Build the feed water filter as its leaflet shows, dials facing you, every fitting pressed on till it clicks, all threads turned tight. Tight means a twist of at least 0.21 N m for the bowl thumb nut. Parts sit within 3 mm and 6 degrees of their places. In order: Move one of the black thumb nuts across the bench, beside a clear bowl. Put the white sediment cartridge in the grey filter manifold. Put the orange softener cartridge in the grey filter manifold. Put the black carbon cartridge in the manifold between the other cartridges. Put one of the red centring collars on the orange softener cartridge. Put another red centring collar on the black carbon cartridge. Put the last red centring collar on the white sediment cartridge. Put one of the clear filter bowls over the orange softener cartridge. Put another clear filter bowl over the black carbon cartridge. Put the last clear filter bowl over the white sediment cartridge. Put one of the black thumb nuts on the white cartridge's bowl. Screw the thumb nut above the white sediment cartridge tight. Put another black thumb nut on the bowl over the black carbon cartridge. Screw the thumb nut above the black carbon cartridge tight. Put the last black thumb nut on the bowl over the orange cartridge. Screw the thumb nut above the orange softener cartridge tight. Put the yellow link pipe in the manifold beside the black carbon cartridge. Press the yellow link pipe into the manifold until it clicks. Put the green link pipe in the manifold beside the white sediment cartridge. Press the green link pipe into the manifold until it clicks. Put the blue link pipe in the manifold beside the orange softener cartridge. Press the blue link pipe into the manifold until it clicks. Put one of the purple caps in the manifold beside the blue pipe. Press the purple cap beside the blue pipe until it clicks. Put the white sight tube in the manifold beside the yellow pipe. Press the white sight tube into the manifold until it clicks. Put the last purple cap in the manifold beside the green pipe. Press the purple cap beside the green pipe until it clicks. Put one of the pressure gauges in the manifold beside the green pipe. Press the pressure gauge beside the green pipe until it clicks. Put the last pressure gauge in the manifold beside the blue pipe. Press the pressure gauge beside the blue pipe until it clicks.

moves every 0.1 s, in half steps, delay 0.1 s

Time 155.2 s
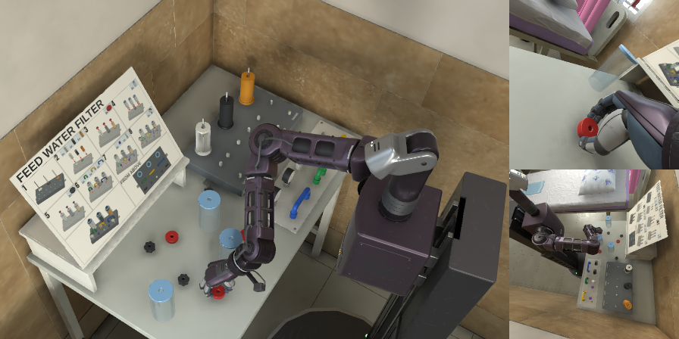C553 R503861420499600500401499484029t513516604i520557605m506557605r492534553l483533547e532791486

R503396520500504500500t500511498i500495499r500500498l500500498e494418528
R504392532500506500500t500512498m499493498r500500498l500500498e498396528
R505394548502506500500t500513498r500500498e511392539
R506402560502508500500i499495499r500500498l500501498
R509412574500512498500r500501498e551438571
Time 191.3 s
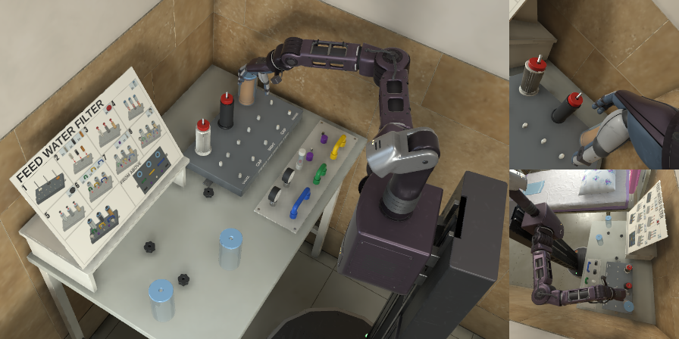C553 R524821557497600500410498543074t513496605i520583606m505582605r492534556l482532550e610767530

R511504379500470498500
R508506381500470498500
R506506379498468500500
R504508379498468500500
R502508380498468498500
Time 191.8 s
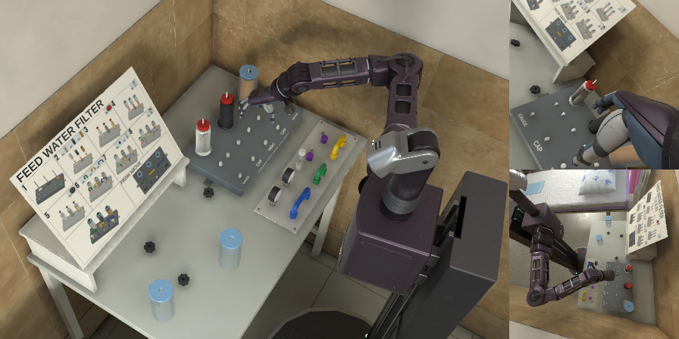C553 R526822530498600499402498521074t513496605i520583606m505582605r492534556l482532550e616769528

R498506382500468498500
R494506382500468498500
R490508382500466500500
R488508381498466500500
R484508383498466500500
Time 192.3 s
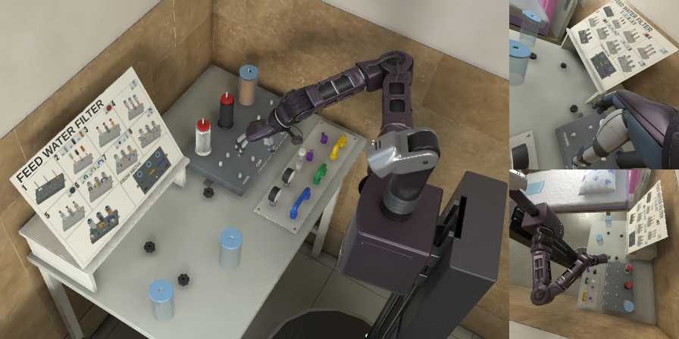C553 R525824501499600500400499493074t513496605i520583606m505582605r492534556l482532550e610768530

R480508383500466498500
R476506385500466500500
R472506386500466500500
R470508388500464500500
R468510386500464500500
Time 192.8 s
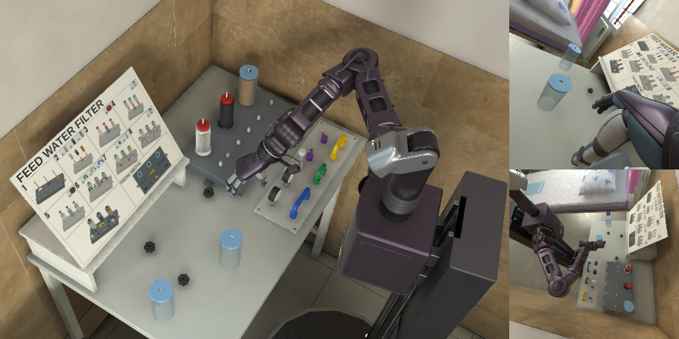C553 R519826472500600500407500464074t513496605i520583606m505582605r492534556l482532550e588768530

R466512388500464500500
R464514394500468500500
R472520412500472500500
R480522437500480500500
R490514467
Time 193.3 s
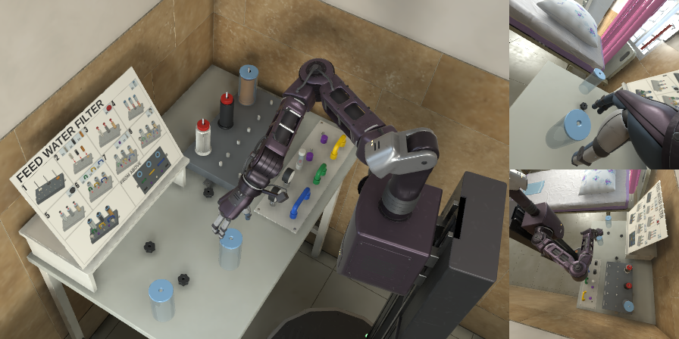C553 R511831446501600500421501438074t513496605i520583606m505582605r492534556l482532550e558771519

hold
R502500498
hold
R502500498500498500500
hold
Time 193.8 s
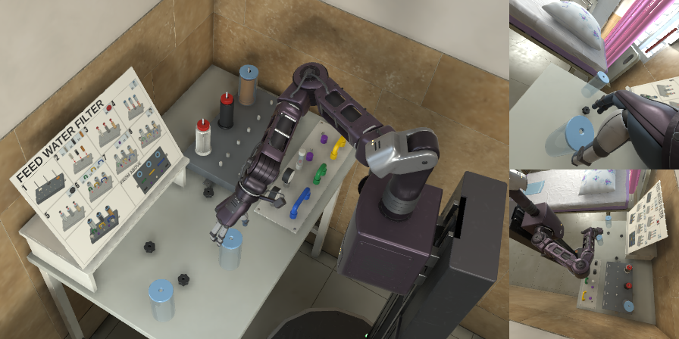C553 R510832444500600500422500437074t513496605i520583606m505582605r492534556l482532550e557772518

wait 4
R500500498
Re485438491
Re485438491
R500500498
Re485438491
Re485438491
hold
hold
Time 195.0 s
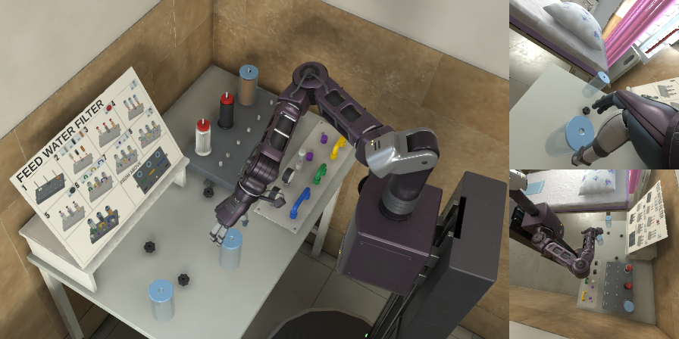C553 R510832445500600500423500437074t513496605i520583606m505582605r492534556l482532550e555764517

R502522498
R500542498502502502500
R500552498
R500544496
R502526498
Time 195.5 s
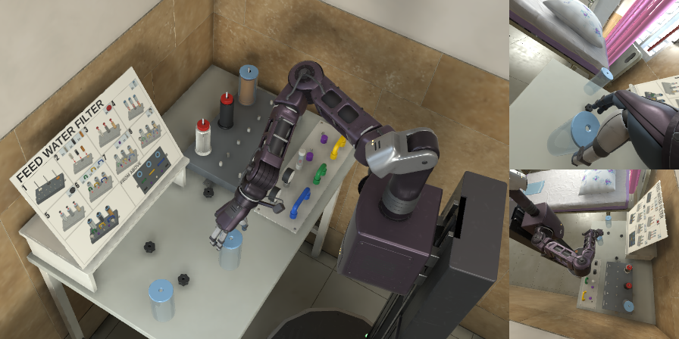C553 R510838445500600501422500437074t513496605i520583606m505582605r492534556l482532550e554770516

R502510498
hold
R500500498
hold
Rt500505500i500496500m500495500
hold
Ri500496500m500495500
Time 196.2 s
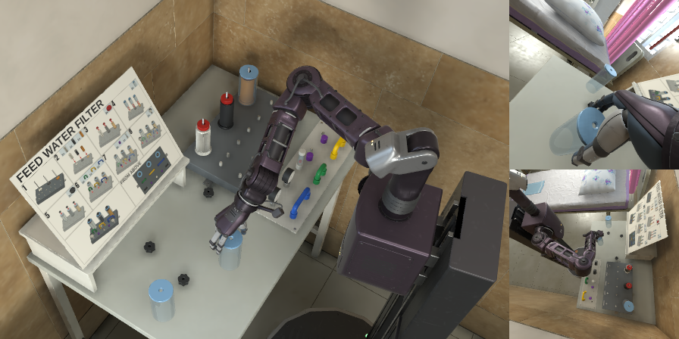C553 R510842444500600501422500437072t513497605i520582606m505582605r492534556l482532550e554773516

Rt500504500i500496500m500495500
Rt500504500i500496500m500495500
Rt500504500i500496500m500495500
Rt500504500i500496500m500495500
Rt500499500i500496500m500495500
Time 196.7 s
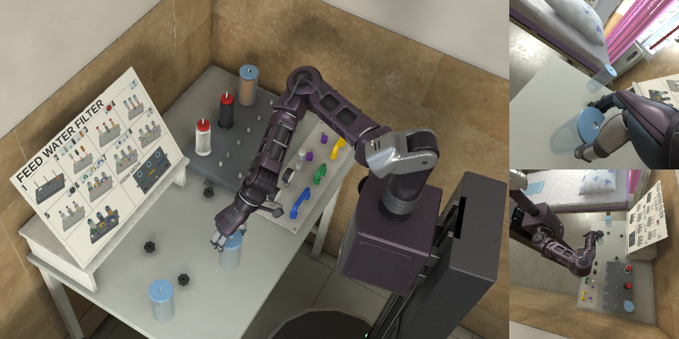C553 R510842445500600501422500437057t513504605i520574606m505573605r492534556l482532550e554773516

Ri500496500m501500500
Ri500496500
Ri500496500
Rt500503500i499500500m500498500
Rt500509500i499498499m500495499r500500499l501501499
Rt501515500i499495500m499492499r500500497l501500498
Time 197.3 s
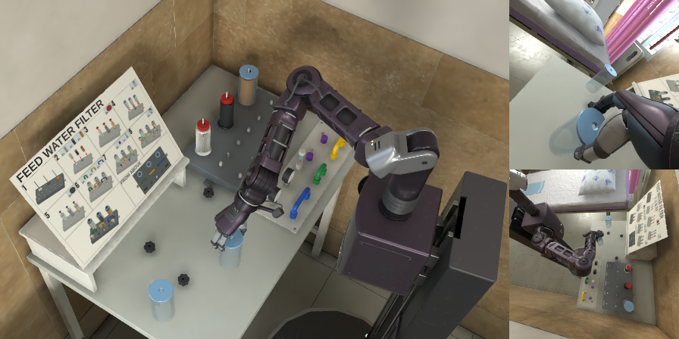C553 R510842444500600501422500437056t513502605i520571606m506572605r492534556l482532550e554773516

R501492508t501516500i500493500
R500476526500504500500t500516499i500491500m500491499l501500498
R498462552500510500500r500500498l501500498
R496454579500514500500r500500498
R495452595500516500500r500500498l500500498e573444537
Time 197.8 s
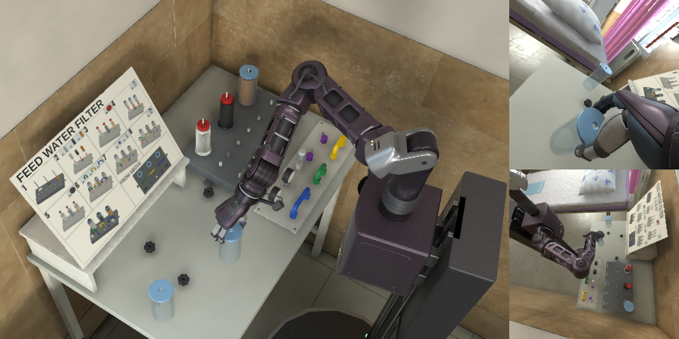C553 R510838450500600501420500440053t513505605i520570606m505570605r492533553l483533547e558769519

R495452601500518500500
R493450601500518500500t501516499r500500498l500500498
R493450601500518500500e576484523
R495450601500518500500e574496519
R495450603500518500500r500501498l500501499
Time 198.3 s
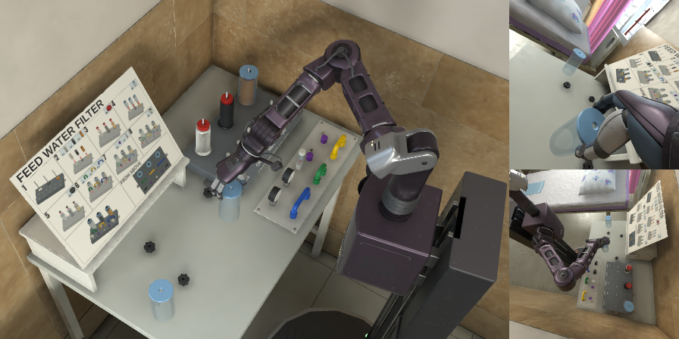C553 R508826476499600500412499452053t512505605i520570606m506570605r492533550l483533545e577759527

R495450601502518500500
R493450603502518500500
R493450603502518498500
R495452603500518498500
R495452601500518500500r499501499l500501499
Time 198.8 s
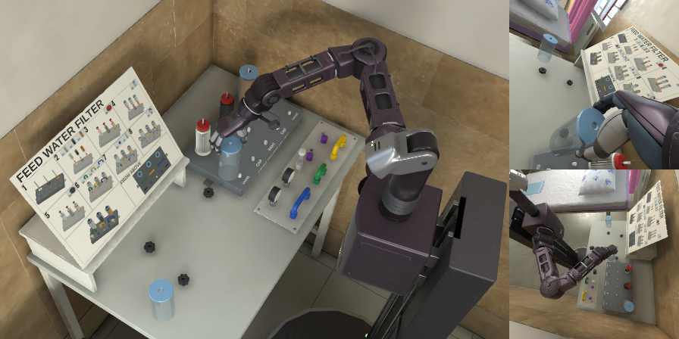C553 R507814502500600500406500467053t512505605i520570606m506570605r492534548l482534544e591759529

R493452601502518500500e512490499
R493450603502518500500e502484498
R493450601502518500500
R495452601502518500500
R493454603502518500500
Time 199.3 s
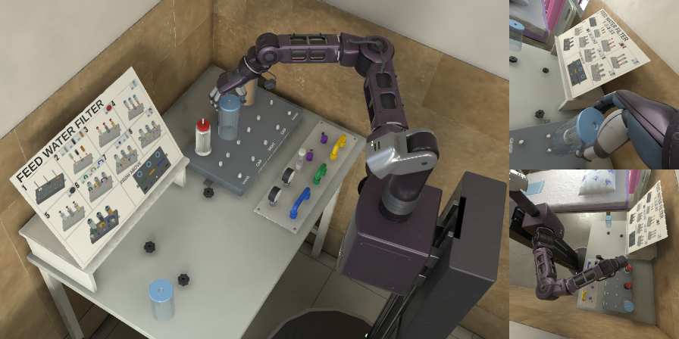C553 R505802529500600500402500482053t512505605i520570606m506570605r491535547l482535543e594757529

R493458603500518500500
R493464603500518500500
R494480591502516500500
R497502568502514500500
R497514540
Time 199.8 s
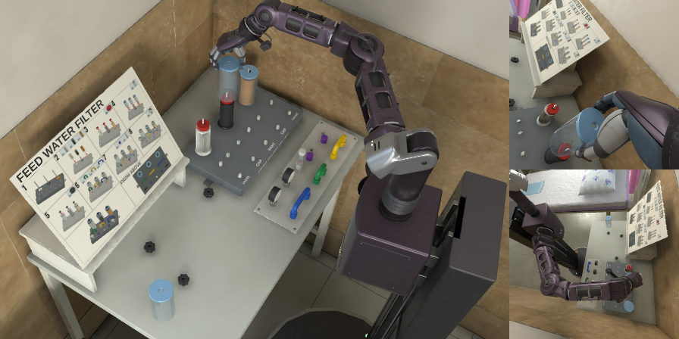C553 R504792555500600499400500497053t512505605i520570606m506570605r491535547l482535543e586755528

R499510516502504500500
hold
hold
hold
hold
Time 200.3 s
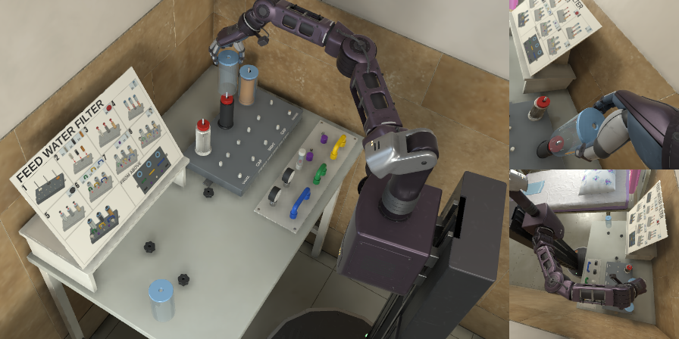C553 R503794561500600500400500501053t512505605i520570606m506570605r491535547l482535543e583756528

hold
hold
R502496496
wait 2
Rt502516499i499492499r500501500
hold
R500502496
R500520496
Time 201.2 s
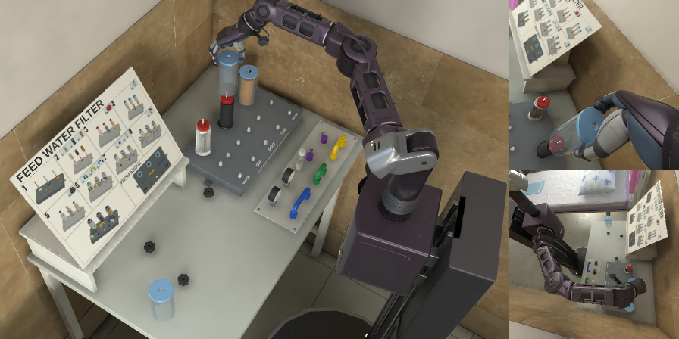C553 R503795561500600500400500501053t514505605i520570605m506570605r491536547l482535543e583756528

R502544496502500502500e506512506
R502574498e508524505
R502594498e502536506
R502604498e494540504
R502600498
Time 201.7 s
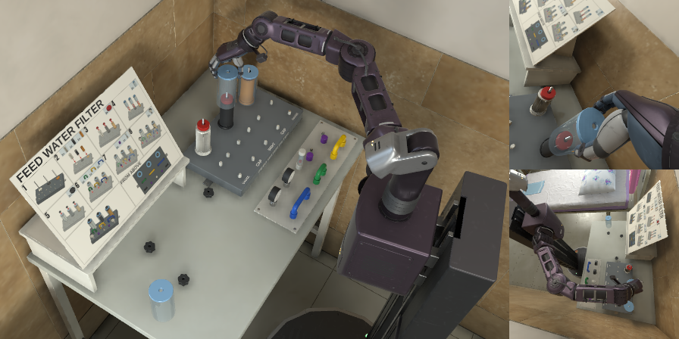C553 R503811561499600501400499501053t514505605i520570605m506570605r491536547l482535543e584761529

R502582496
R502562496
R502542496
R500532498
R502528498t499516499
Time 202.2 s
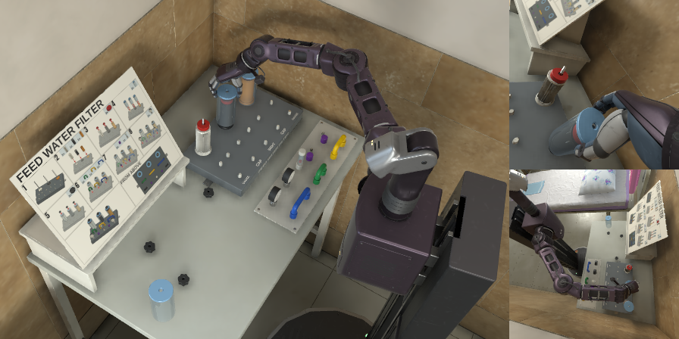C553 R503829561499600500400499501053t514505605i520570605m506570605r491536547l482535543e582769529

R502526498
R502516496
hold
hold
hold
hold
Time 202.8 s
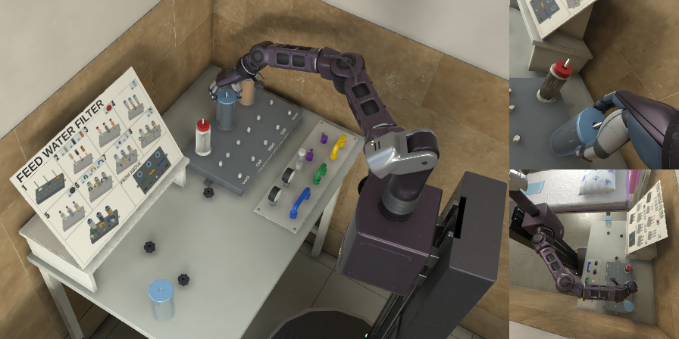C553 R503833561499600501400499501053t512505605i520570605m506570605r491536547l482535543e581771528

Rt501508500i499496500m500496499
Rt500501500i500500501m500499500
Rt500498500i500502500m500502500
Rt500496500i500504500m500504500
Rt500490500i500513499m500513500r500500501l500500501
R500498498r500499504l501498502
Rt500497500i500507500m500507500r500499503l500498504
Rr500499505l500499503
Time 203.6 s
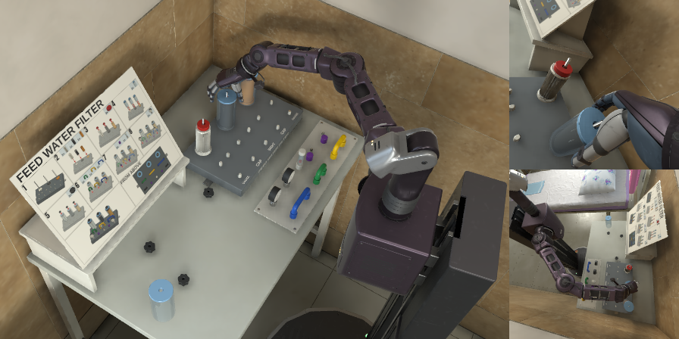C553 R503833561499600501400499501076t512494604i520583605m506583605r492535549l482534544e581771528

Rr500499504l500500502
Rr500499504l500501503
R500482496r500500502
R500456494r500500502l500500501
R496438476r500500501l500500501
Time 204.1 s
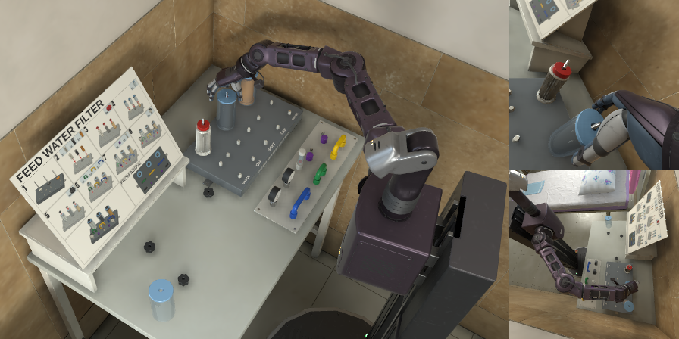C553 R503831561499600501400499501074t512496605i520583606m506583605r492534555l482534549e581771528

R490432445500498500500e524456502
R484442413
R478458393500496500500
R476476385500496500500l501499501
R476488381498496500500
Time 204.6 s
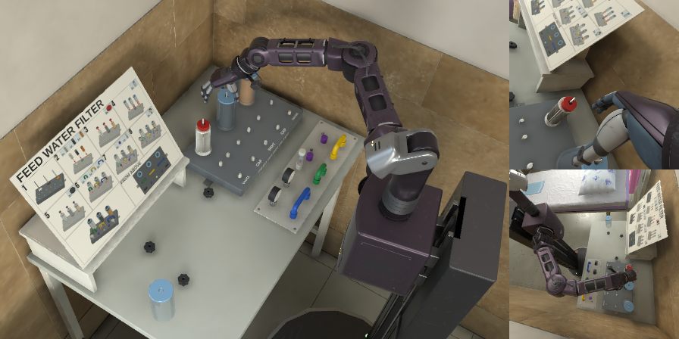C553 R499818540499600501400499499074t512496605i520583606m506583605r492534556l482533550e586761529

R474494382498496500500
R474498384
R474500382500496500500
R476502381500496500500
R476504381498496500500
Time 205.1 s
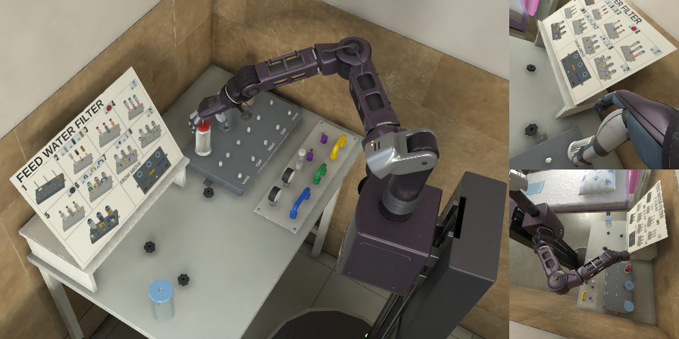C553 R493817514499600501400499496074t512496605i520583606m506583605r492534556l482533550e581758528

R476504383498496500500
R476506383e436488474
R476508383500496500500e432488469
R476508381e427494463
R476510381500496500500e425500457
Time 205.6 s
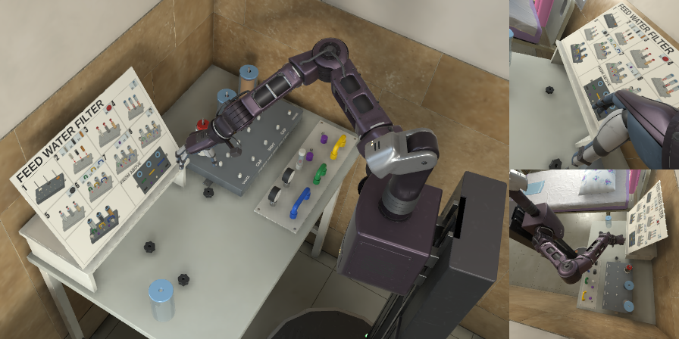C553 R486819485499600501400499492074t512496605i520583606m506583605r492534556l482533550e566755522

R474510384
R476510383498496500500
R476510383498496500500
R476510385500496500500e427506431
R476512385500496500500e431504425
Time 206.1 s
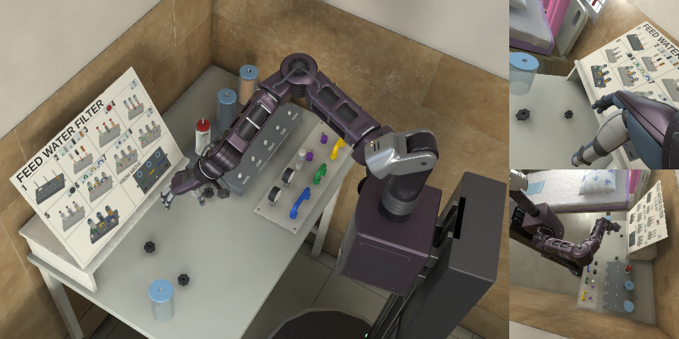C553 R480822455500600500401500489074t512496605i520583606m506583605r492534556l482533550e546756509

R476512383
R476514383500496500500
R476516385
R476518385500496502500e451520405
R478520385500496502500e459522405
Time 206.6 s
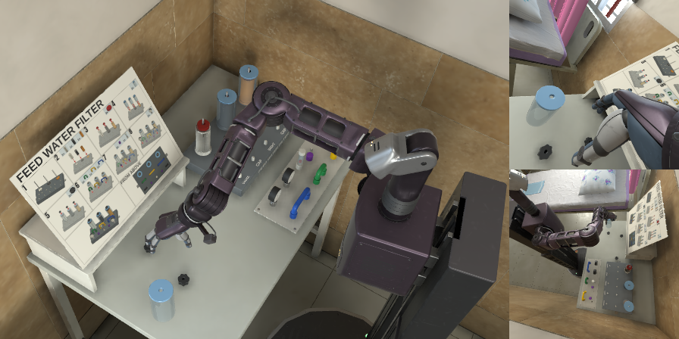C553 R472826423500600501401500486074t512496605i520583606m506583605r492534556l482533550e527761483

R481522399e468524410
R485526423498498500500e479530433
R491522453e489530461
Re495524484
R502502496
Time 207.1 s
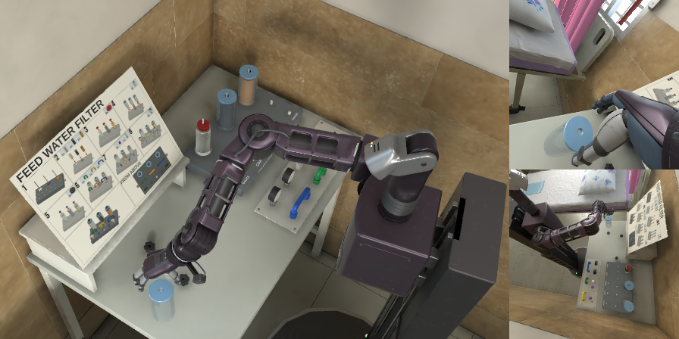C553 R469832407500600500401500484074t512496605i520583606m506583605r492534556l482533550e522766468

hold
hold
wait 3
R502500502
hold
hold
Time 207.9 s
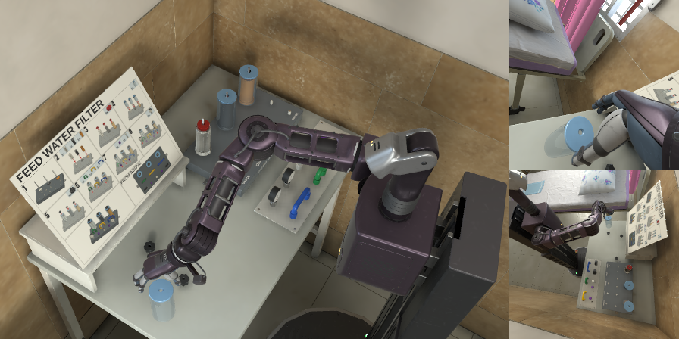C553 R469832407500600500401500484074t512496605i520583606m506583605r492534556l482533550e522767468

hold
R502520496
R502542494502498500500e500546494
R502552494e502566496
R502546498e506562504
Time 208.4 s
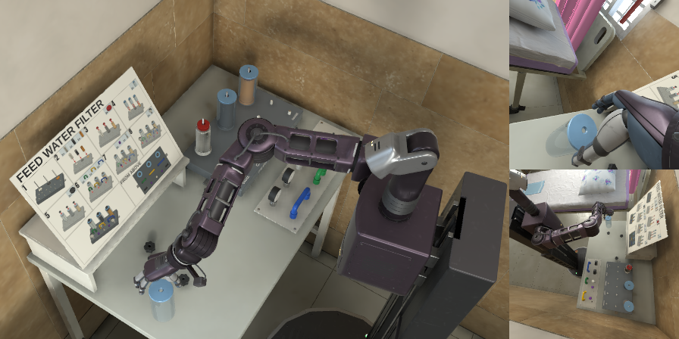C553 R469836407500600500401500484074t512496605i520583606m506583605r492534556l482533550e522771468

R502526500e504538502
hold
hold
Rt500504500i500496500m500495500
hold
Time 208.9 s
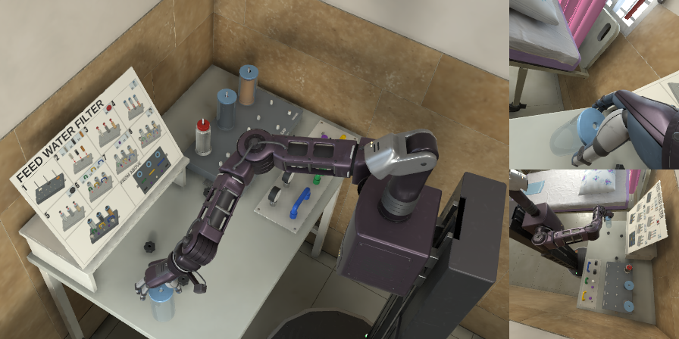C553 R469842406500600501401500483074t512496605i520583606m506583605r492534556l482533550e523780468

hold
Rt500503500i500497500m500495500
Rt500503500i500497500m500495500
Rt500503500i500497500m500495500
Rt500503500i500497500m500495500
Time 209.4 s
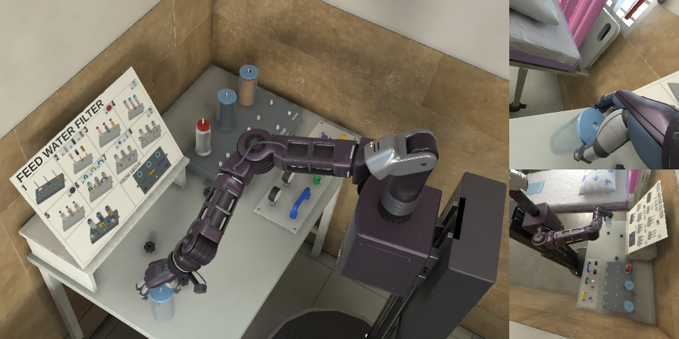C553 R469842406500600501401500483061t512502605i520576606m506574605r492534556l482533550e523780468

Rt500503500i500496500m500495500
Rt500503500m500495500
Rt500498500i500496500m499500500
Ri500496500m500501500
Ri500496500
Rt500499500i500500499
Rt500505500i500499499m500497499r500500499l500500499
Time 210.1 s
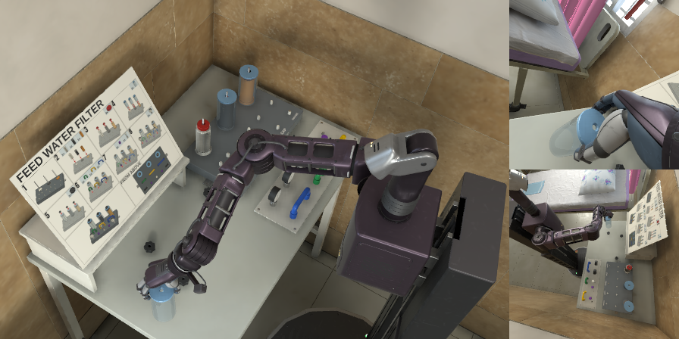C553 R469842406500600501401500483058t512501605i520570605m506572606r492534556l482533550e523780468

Rt501512500i499496500m500494499r500500498l500500498
Rt501516500i499494500m500492499r500500497
R502496502i499493500l501500498
R503478512t501515499i500491499m500491498r500500498l501500498
R504456528t500515499r500500498
R510442555500498500500r500500498l500500498
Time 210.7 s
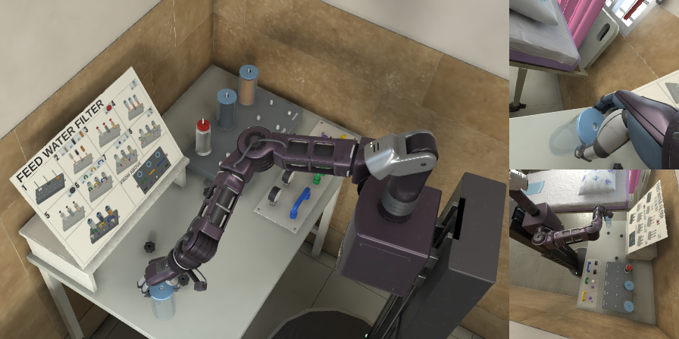C553 R469839408500600501401500483053t513504605i520569605m506570605r492533552l483533547e523779469

R514440581m500492499r500500498l500500498
R515442599500496500500e533452592
R517446603500496500500i499493500r500500498l500501498
R517450601500496500500
R517452601500496500500
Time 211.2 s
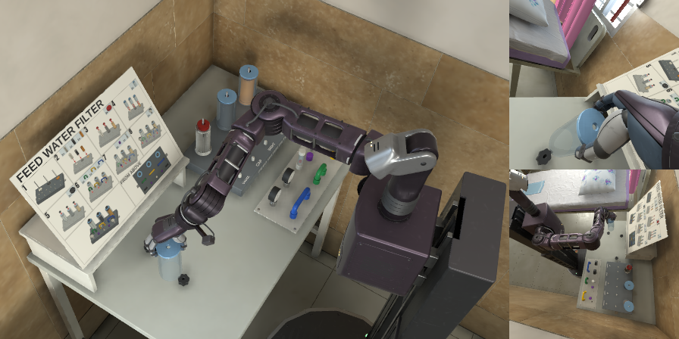C553 R472825430499600500402500481053t512504605i520569605m506569605r492533550l482533544e530768489

R517454603500496500500t501516500r500501499l500501499e558468576
R515456603500496500500e561466570
R515458603500496500500
R517458605502496500500
R517458603502496498500r500501499l500501499
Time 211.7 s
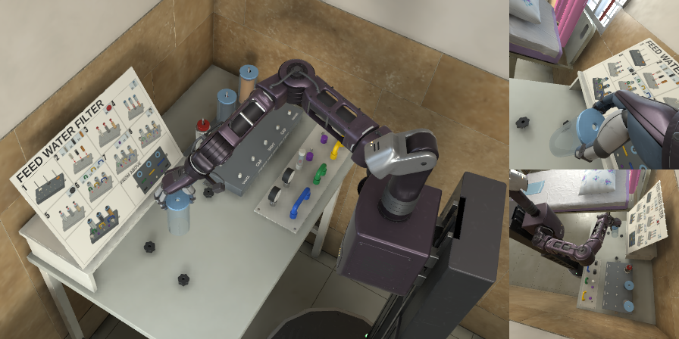C553 R476814457499600500403499477053t512504605i520569605m506570605r492534548l482535543e545761509

R515456603500496498500
R515458603500496500500
R517458605500496500500
R517462605500496500500m499492499r499501499e554492528
R515462605502496500500
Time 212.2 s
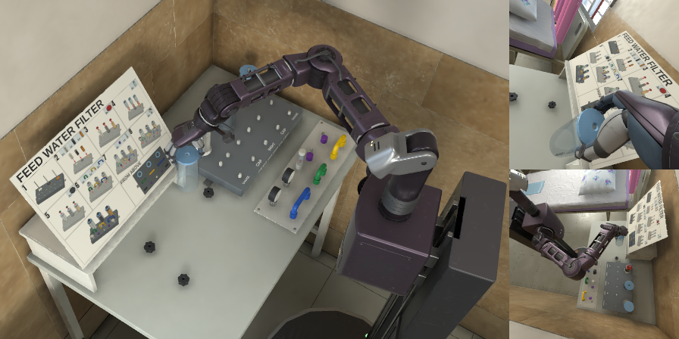C553 R480804484500600499403499474053t512504605i520569605m506570605r492535547l482535543e561759520

R515462605502496500500
R517462605502496500500
R517466605500496500500
R518468607500496500500
R516474607502496500500
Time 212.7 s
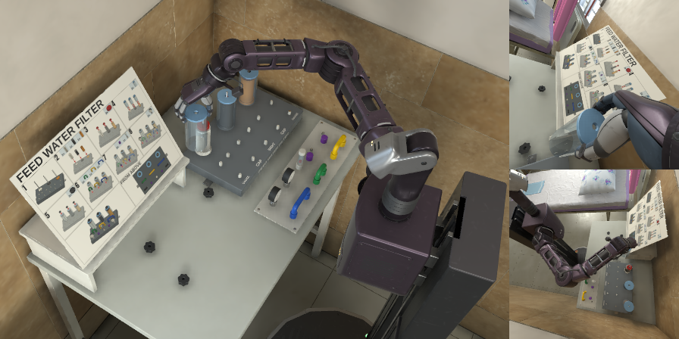C553 R484795512499600499404499471053t512504605i520569605m505569605r491536547l482536542e571759525

R515480601502496500500e500498500
R514498581502496500500e498498498
R510510557
R506510528
hold
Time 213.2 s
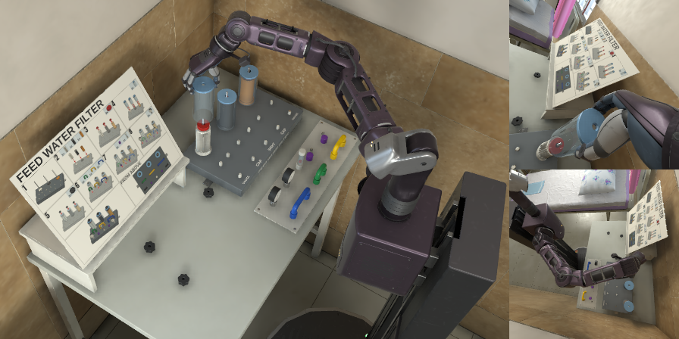C553 R487794533499600500405499468053t512504605i520569605m505569605r491536547l482536542e572759525

R502498498
hold
hold
hold
hold
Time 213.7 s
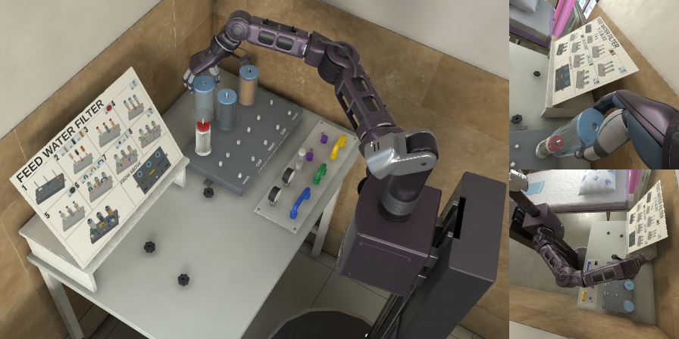C553 R487794534499600500405500468053t512504605i520569605m505569605r491536547l482536542e572760525

R500496494
hold
hold
hold
R502522496
R502548496
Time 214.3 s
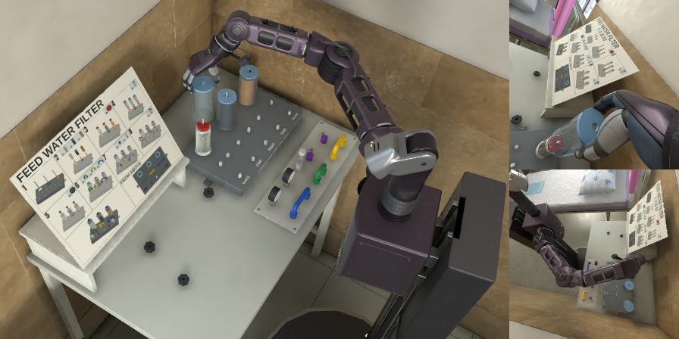C553 R487794534499600500405499468053t512504605i520569605m505569605r491536547l482536542e572760525

R502576498
R502592498
R502604498500500502500
R502600496
R502580496e498530498
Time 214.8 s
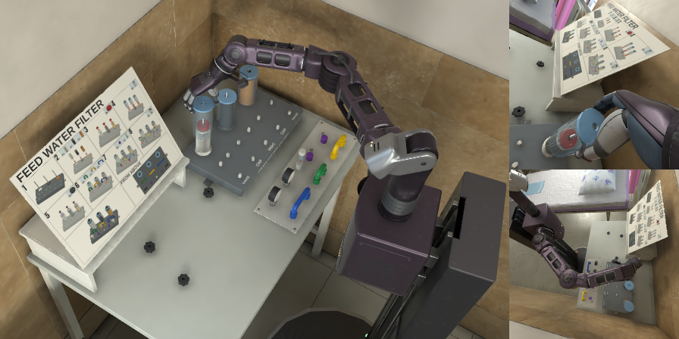C553 R487816534499600500405499468053t512504605i520569605m505569605r491536547l482536542e573768526

R502560496
R502544498
R502536498
R500528498
R500524496
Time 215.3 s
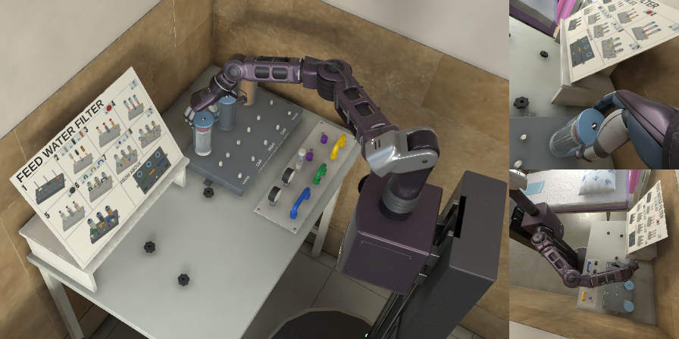C553 R487830534499600500405499468053t512504605i520569605m505569605r491536547l482536542e572775525

R502516496
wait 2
Rt500512500i499494500m501494499
Rt500504500i500498500m500498500
Rt500499500i500501500m500501500
Rt500497500i500503500m499503500
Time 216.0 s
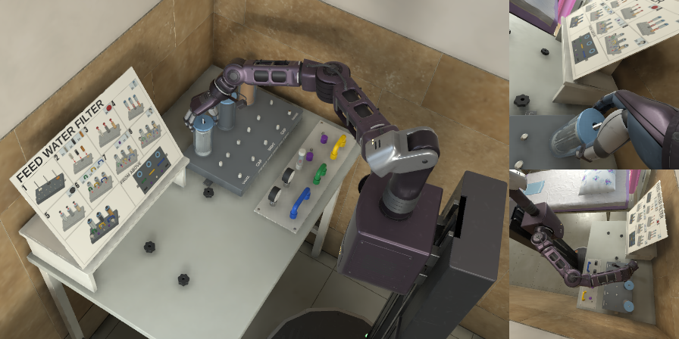C553 R487833533499600500405499468056t512502605i520570606m505571606r491536547l482536542e572777525

Rt500495500i500505500m500505500
Rt500494500i500509500m500509500r500499503l500499503
Rt501498500m500507500l500499502
Rt501501500i500504500r500499506l500499504
Rr500499503l501498503
Rl501499504
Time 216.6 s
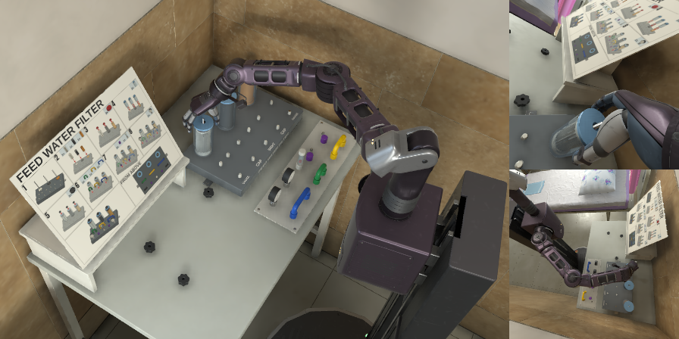C553 R487833533499600500405499468069t513498605i520579606m505579606r491535550l481534545e572777525

R502494498r500500502
R502470496l500499502
R501448488500502500500l500500501
R504452450502514500500r500500502l500500501
R510476409502526498500
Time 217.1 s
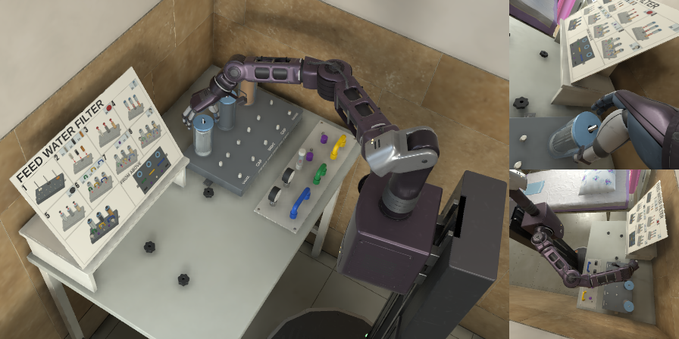C553 R487828533499600500405499468068t513499605i520579606m505579606r491534554l482533549e573774526

R512498383500532500500
R510510379498534500500
R505520377498536500500
R500524380498538500500e461506487
R492526380498538500500e442516478
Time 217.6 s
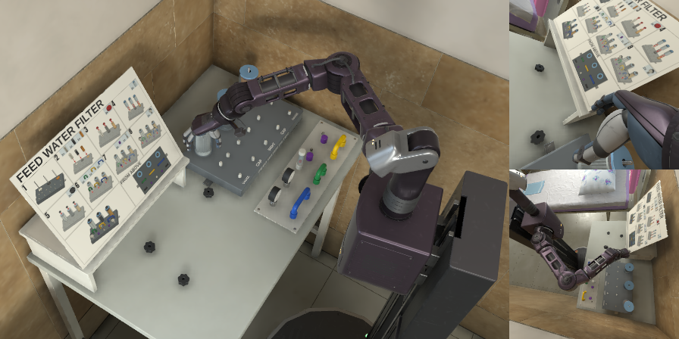C553 R489828503500600501400500497068t513499605i520579606m505579606r491534555l482533550e573771526

R486528385498540500500e426524467
R478532387500540502500e413532454
R470534390500540502500e403538439
R462538390498540500500e394530421
R454540395498542500500e391508407
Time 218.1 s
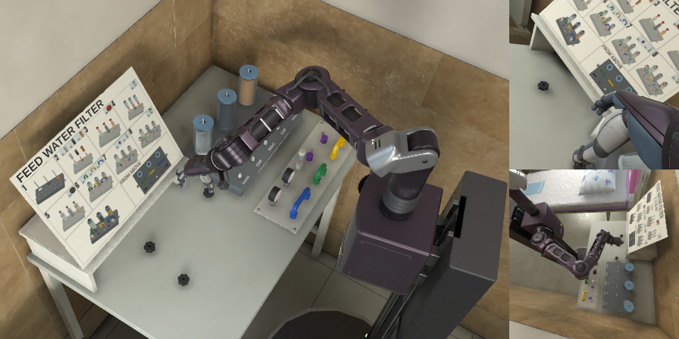C553 R485835478499600501404499528068t513499605i520579606m505579606r491534555l482533550e556776517

R447544401500540500500e392490391
R441548408500540500500e401490377
R442556416500536500500e419510371
R445562426500534502500e443538378
R460562445500524502500
